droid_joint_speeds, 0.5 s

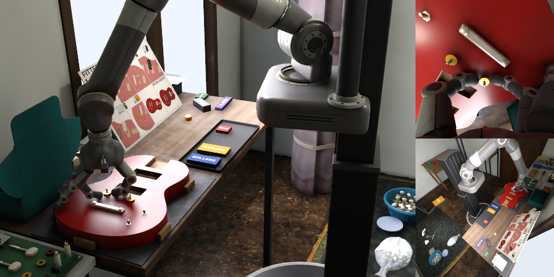R joints -29 50 2 98 -12 36 -2, 545 287 50, 1 1 -100, 91 43 1, 22, tips 0 -24 158, 30 124 157, 0 21 160, -30 122 159. Torso joints 841. Base. Camera -62 1448 855, 24 -86 -45, -97 -25 -3

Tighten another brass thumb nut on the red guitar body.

[0.03, -0.04, 0.00, 0.07, 0.00, 0.00, -0.01, 0.86, 0.000, 0.000, 0.000, 0.000, 0.000, 0.000, 0.000, 0.000, 0.000, 0.000, 0.000, 0.000, 0.000, 0.000, 0.000, 0.000]
